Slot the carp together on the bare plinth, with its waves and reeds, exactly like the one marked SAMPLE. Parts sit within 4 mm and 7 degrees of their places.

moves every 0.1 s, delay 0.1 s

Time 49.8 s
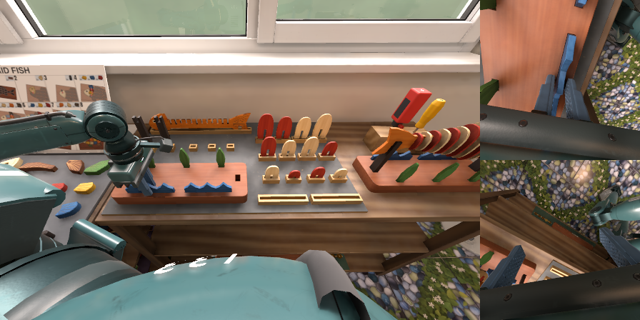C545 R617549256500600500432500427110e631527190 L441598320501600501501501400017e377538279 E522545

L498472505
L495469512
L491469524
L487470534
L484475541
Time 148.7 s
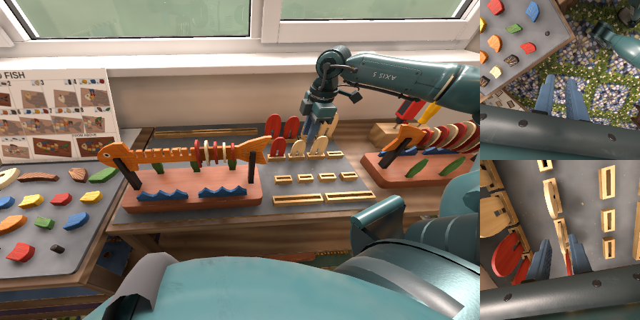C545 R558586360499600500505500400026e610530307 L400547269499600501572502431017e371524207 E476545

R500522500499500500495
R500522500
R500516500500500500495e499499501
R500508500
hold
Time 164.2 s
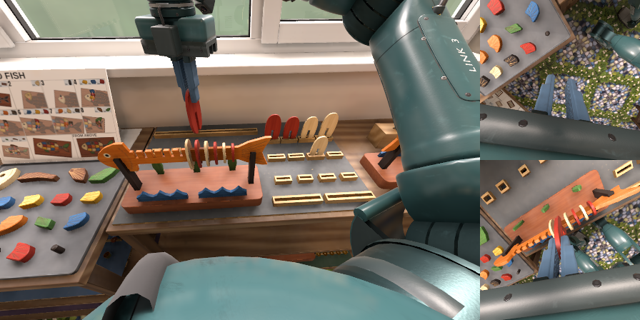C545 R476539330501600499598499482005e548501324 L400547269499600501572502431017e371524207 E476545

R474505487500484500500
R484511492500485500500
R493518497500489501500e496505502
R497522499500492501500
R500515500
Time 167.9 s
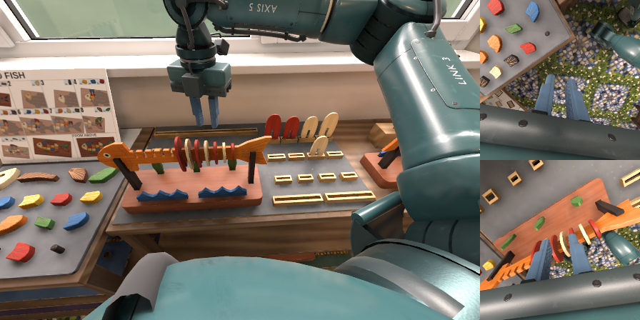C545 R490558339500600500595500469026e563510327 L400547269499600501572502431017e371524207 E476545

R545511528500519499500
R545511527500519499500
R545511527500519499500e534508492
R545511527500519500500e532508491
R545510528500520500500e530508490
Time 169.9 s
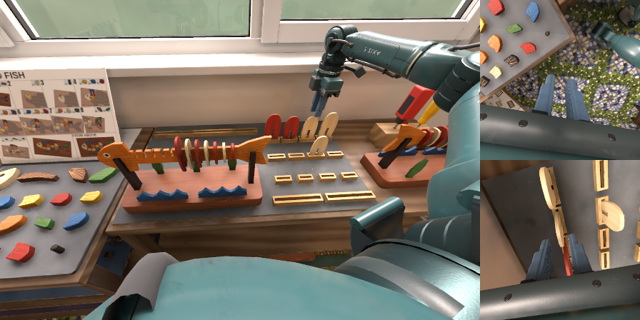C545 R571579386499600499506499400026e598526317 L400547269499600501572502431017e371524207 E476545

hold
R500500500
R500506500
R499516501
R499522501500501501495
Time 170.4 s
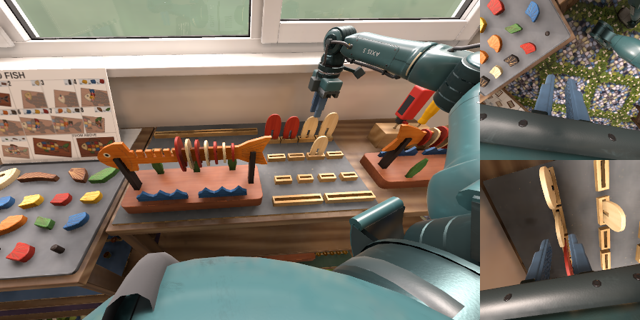C545 R570582386500600500506500400026e598527317 L400547269499600501572502431017e371524207 E476545

R499522500
R500515500500500500495
R500507500
R500502500
hold
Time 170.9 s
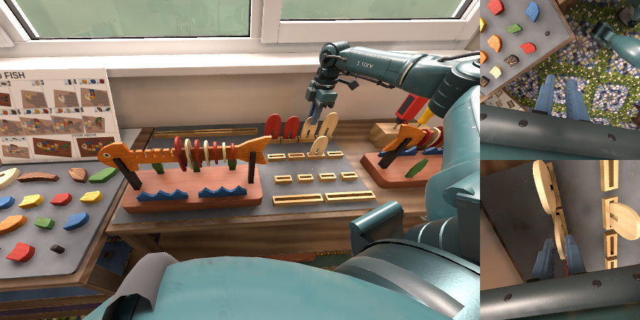C545 R570588386500600499505499400017e598529317 L400547269499600501572502431017e371524207 E476545

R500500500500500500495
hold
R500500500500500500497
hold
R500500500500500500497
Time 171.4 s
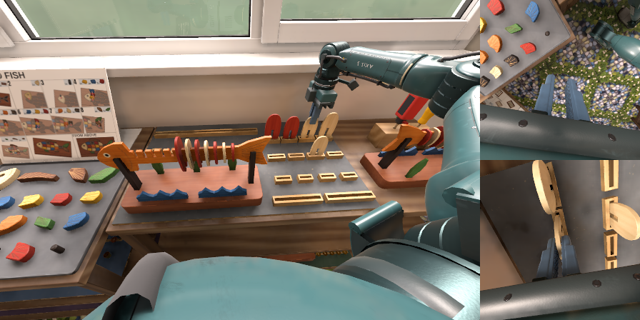C545 R570588386500600499505499400007e598529317 L400547269499600501572502431017e371524207 E476545

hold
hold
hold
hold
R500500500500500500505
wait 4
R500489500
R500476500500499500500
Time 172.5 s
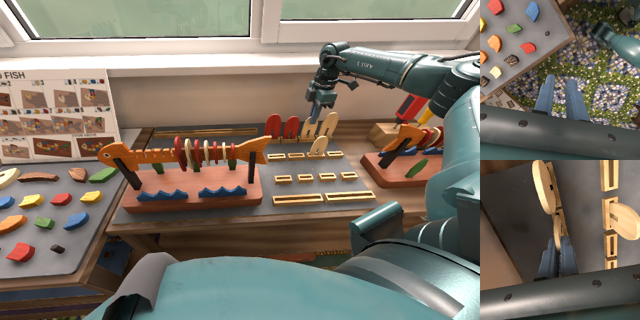C545 R570587386500600499505499400005e598529317 L400547269499600501572502431017e371524207 E476545

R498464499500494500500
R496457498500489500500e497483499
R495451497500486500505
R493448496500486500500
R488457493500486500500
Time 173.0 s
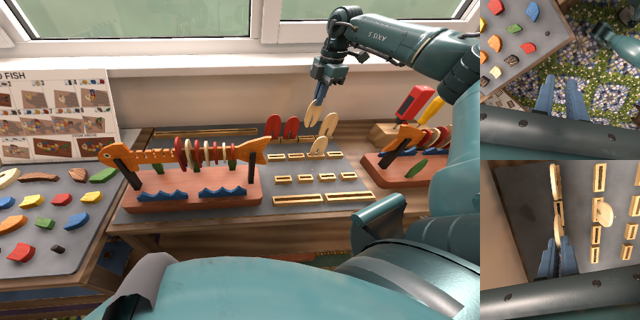C545 R568564385499600500523500403005e597521317 L400547269499600501572502431017e371524207 E476545

R481468490500486499505
R470479483500486499500
R460486478500486500500
R455489474499485500500
R453489473499484500500e490490503
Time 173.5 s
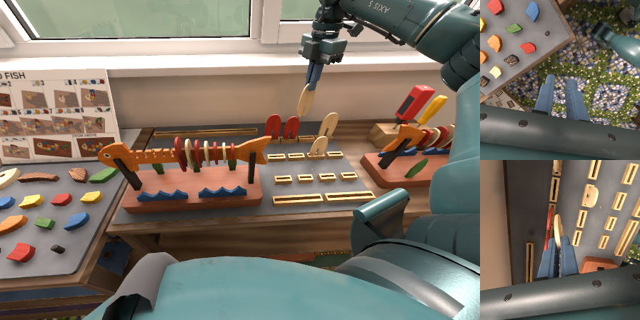C545 R552553376500600500548500412005e594517318 L400547269499600501572502431017e371524207 E476545

R453489473499484501500
R453490473500485501500
R453490474500485501500
R453489474500484500500
R453489473499484500500e475487507
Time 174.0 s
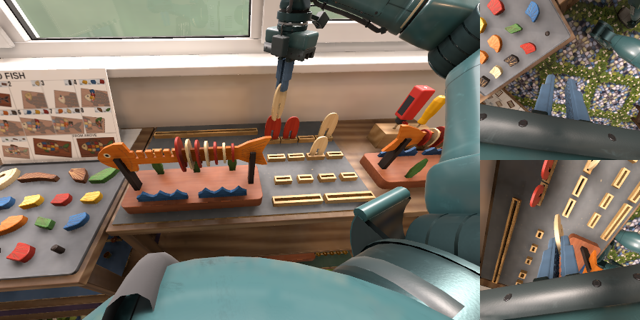C545 R527547362500600500571500429005e586512321 L400547269499600501572502431017e371524207 E476545

R454489473499484500500e473486506
R453489473500484500500e471487506
R453489474500484501500e469489506
R454490474499484501500e467489504
R454489474499484500500
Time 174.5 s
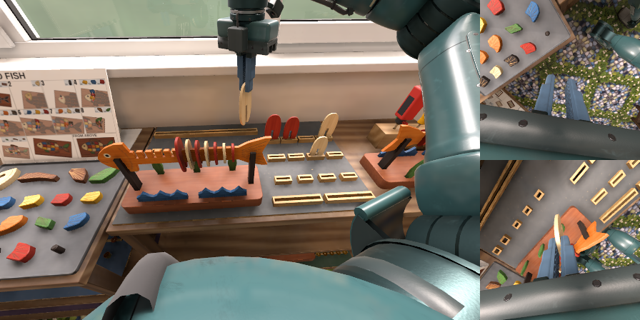C545 R503541349500600499588500453005e570505324 L400547269499600501572502431017e371524207 E476545

R453489473500484500500
R453489473500485500500
R454490473500485501500
R454490474500485501500
R459492477500486500500e463491493
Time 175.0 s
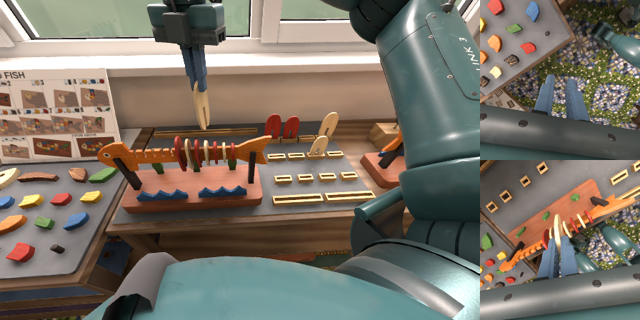C545 R478535335500600499598500479005e549500323 L400547269499600501572502431017e371524207 E476545

R465497480500487500500
R469506482500486501500
R471517484500486501500
R481523490500488500500
R493523496500492500500
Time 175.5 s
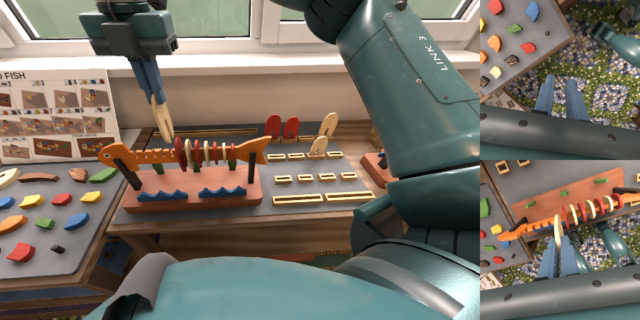C545 R463540327501600500600499503005e535502322 L400547269499600501572502431017e371524207 E476545

R500515500
R501506500
hold
hold
R501504501
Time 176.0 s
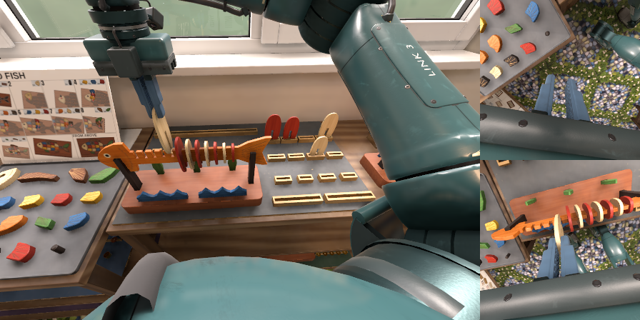C545 R462544326500600500600500506005e535504323 L400547269499600501572502431017e371524207 E476545

R501509501501500500500
R501511500
R500510500
R500509500
R500509500
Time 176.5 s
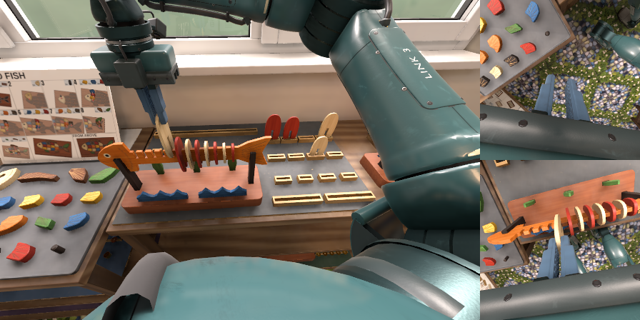C545 R463549327500600500600500506005e536506324 L400547269499600501572502431017e371524207 E476545

R500508500
R500507500
R500504500
hold
hold
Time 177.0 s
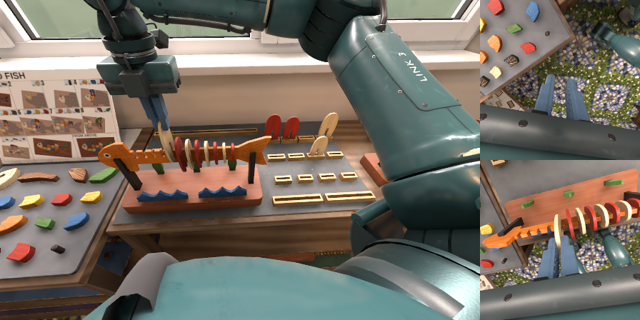C545 R463552327501600500600499506005e536507325 L400547269499600501572502431017e371524207 E476545

R500505500
R500511500
R500516500
R501518500
R500518500
R500516501e502505502
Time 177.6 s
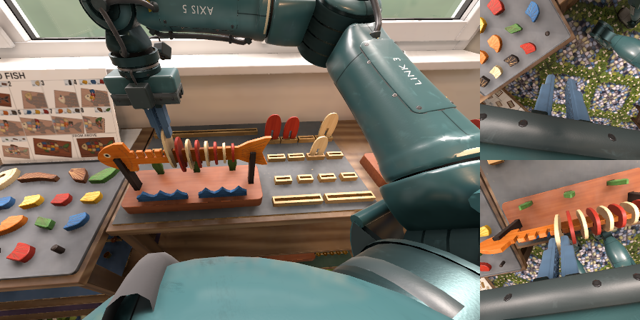C545 R463559327500600500600499506005e537510327 L400547269499600501572502431017e371524207 E476545

R500514500e501503501
R500510500
R500507500
hold
hold
R501504500
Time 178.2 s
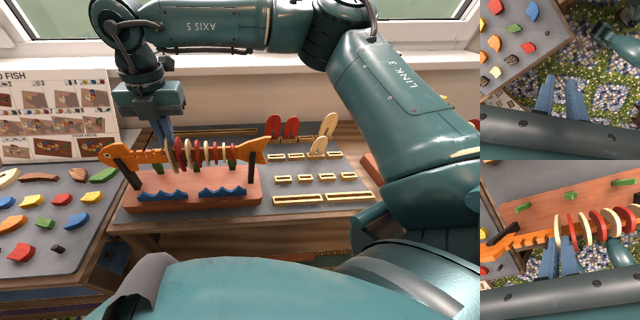C545 R463562327500600501600500506005e537511327 L400547269499600501572502431017e371524207 E476545

R501501500500500500510
R500501500500500500507
hold
R500499500
hold
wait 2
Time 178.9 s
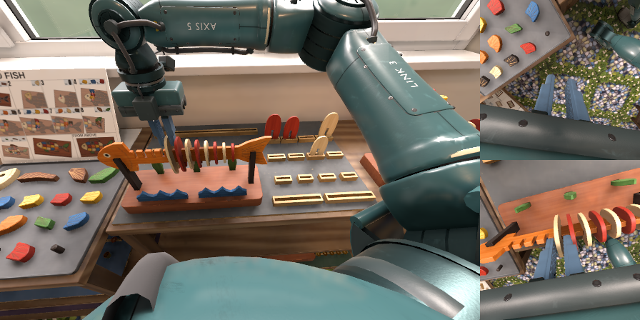C545 R463562327500600501600500506012e537511327 L400547269499600501572502431017e371524207 E476545

R500488500
R502478501500502500514
R512478504500508500500
R524486508499513500500
R534494511499515500500
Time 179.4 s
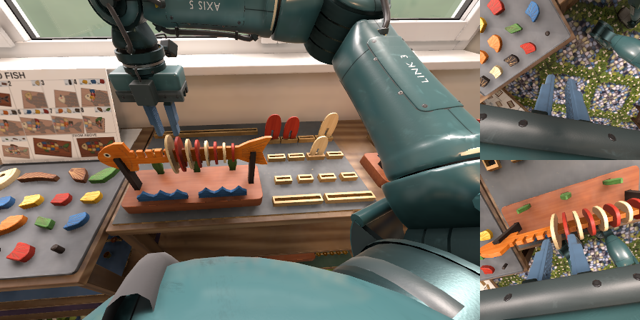C545 R468555328500600500600500496026e542508326 L400547269499600501572502431017e371524207 E476545

R538500512500515500500
R543505514500516500500e542499501
R548507516500518500500e546501499
R551507517500519499500
R551508516500519499500
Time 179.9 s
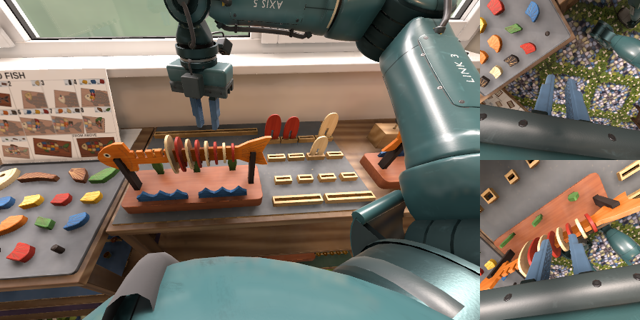C545 R491557335500600500594500466026e564509326 L400547269499600501572502431017e371524207 E476545

R550508516499520500500
R550510516499520500500
R550512517500519499500
R549514516500519499500e540512486
R549515516500519500500e538511483
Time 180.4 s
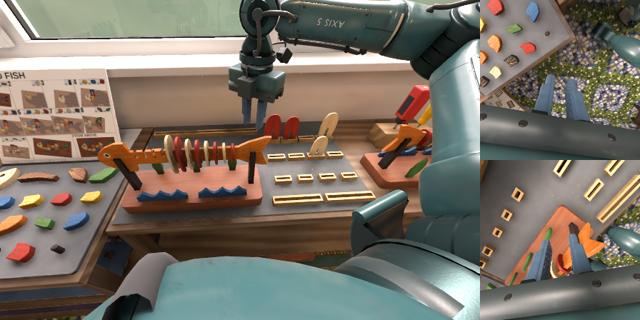C545 R517563343500600500576500435026e588515321 L400547269499600501572502431017e371524207 E476545

R549515516500519500500e536514482
R549515516500519500500
R549515516500519499500
R549515516500519499500
R549516515500519499500
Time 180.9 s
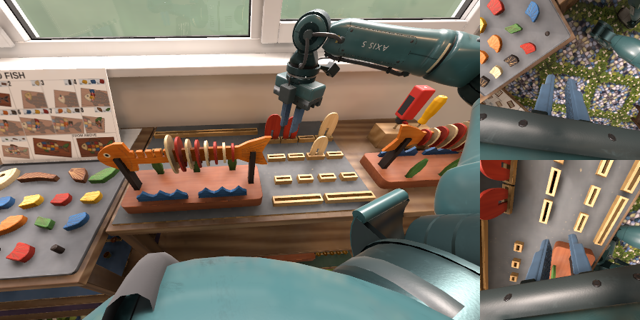C545 R543571351500600499550500413026e605524311 L400547269499600501572502431017e371524207 E476545

R549516515500519500500
R549515516500519500500
R549515516500519500500
R547515515500519499500
R539514513500516499500
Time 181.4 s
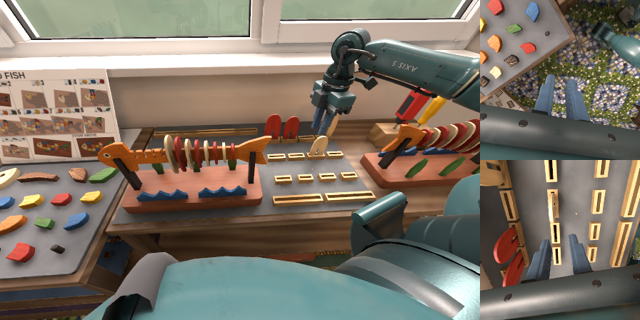C545 R568579359499600499517499401026e615531301 L400547269499600501572502431017e371524207 E476545

R529512509500512500500
R515507505500507500500
hold
R500500501
hold
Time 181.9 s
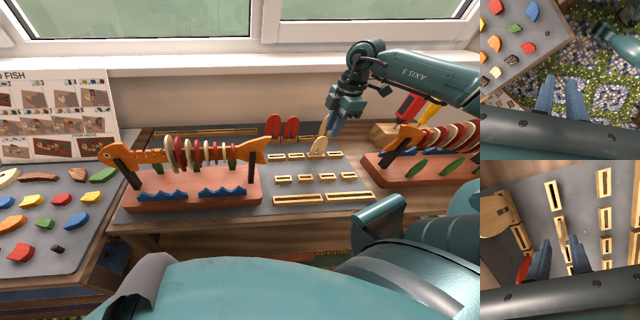C545 R576582361499600499505499400026e616533299 L400547269499600501572502431017e371524207 E476545

R500502500
R499511499501500500500
R498521499501500500495
R499524500
R500520500
